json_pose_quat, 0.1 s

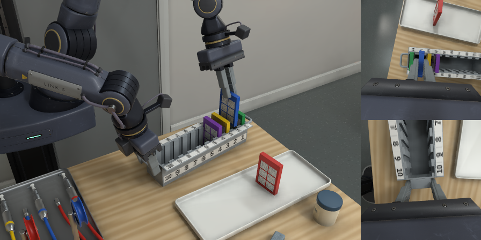R 420 320 881, -9 24 -97, 94 33 0, 43. L 331 559 980, 38 14 -91, 33 -94 -1, 11. Camera 1086 173 1486, -77 26 -58, 32 95 0
{"right": {"position": [0.420, 0.320, 0.881], "rotation": [0.106, -0.572, -0.810, -0.075], "gripper": 0.043}, "left": {"position": [0.331, 0.559, 0.980], "rotation": [0.040, -0.964, -0.165, -0.206], "gripper": 0.011}}

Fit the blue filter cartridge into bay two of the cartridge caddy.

{"right": {"position": [0.420, 0.319, 0.881], "rotation": [0.107, -0.572, -0.810, -0.074], "gripper": 0.034}, "left": {"position": [0.332, 0.560, 0.972], "gripper": 0.000}}
